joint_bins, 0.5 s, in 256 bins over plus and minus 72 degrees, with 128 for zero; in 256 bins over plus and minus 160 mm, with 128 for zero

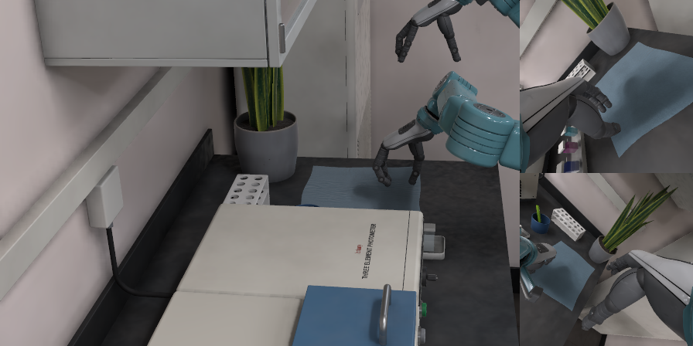R joints 153 34 -82 103 -83 100 -111, 514 -126 284, 0 0 -100, 100 0 0, 96, tips 15 -12 123, 21 106 124, 4 106 125. L joints 134 20 -99 111 72 -85 93, 566 37 68, 1 4 -100, -100 -3 -1, 35, tips 15 -22 125, 21 -71 126, 4 -72 126. Torso joints 88. Camera 489 1709 872, 20 -88 -42, -98 -19 -6

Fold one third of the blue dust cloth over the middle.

128 128 128 128 128 128 128 255 128 128 128 128 128 128 128 128 128 124 128 125 135 123 130 138 94 128 128 128 128 128 128 128 128 128 128
